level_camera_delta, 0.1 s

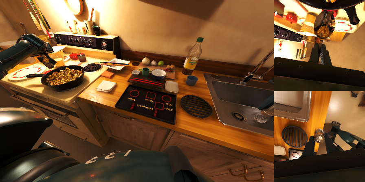R 410 235 165, 0 100 1, 8 1 -100, 28. L -611 218 603, -64 46 62, -70 1 -72, 8. Base. Head 20 42. Camera 421, 0 67 74, 100 0 0

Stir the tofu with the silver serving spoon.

R500500500500500500491 L500500500500500500492
